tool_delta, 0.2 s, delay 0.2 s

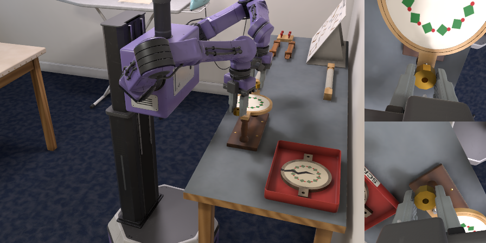R 171 650 1198, 0 100 -1, -73 0 68, 30. L 271 663 1432, 0 100 1, -94 0 33, 30. Base. Camera 1598, -1 50 87, 100 2 0

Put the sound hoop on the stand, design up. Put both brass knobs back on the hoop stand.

R447507508500499460470 L502500507500501500471 B500500500
